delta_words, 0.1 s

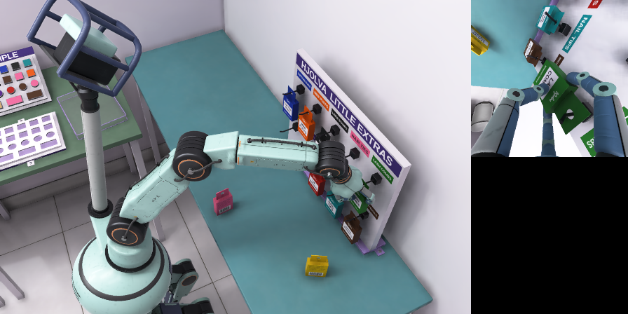R 327 1105 781, 44 88 19, 80 -48 37, 46, tips 0 -10 147, 38 17 147, -38 18 148. Base. Camera 2231, -2 76 64, 100 2 0

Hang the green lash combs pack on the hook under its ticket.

R right 10 away 5 tipaway 0 close 15i484496497m515497497 B500500500
